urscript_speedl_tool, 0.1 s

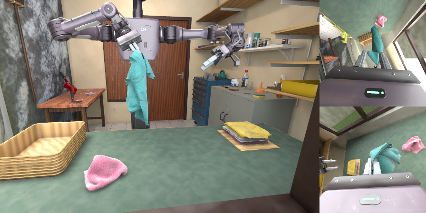R -101 -34 803, 50 68 -53, -86 46 -23, 4. L 227 21 850, -81 54 -23, -2 -42 -90, 40. Base. Camera 453, 0 27 96, 100 0 0

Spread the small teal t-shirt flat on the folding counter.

speedl(in_tool([0.002, 0.006, -0.003, -0.08, 0.01, -0.57]), a=5) # right
rq_move(254) # right
speedl(in_tool([0.020, -0.014, 0.003, -0.03, -0.09, -0.17]), a=5) # left
rq_move(163) # left
set_base([0.000, 0.000, 0.00])
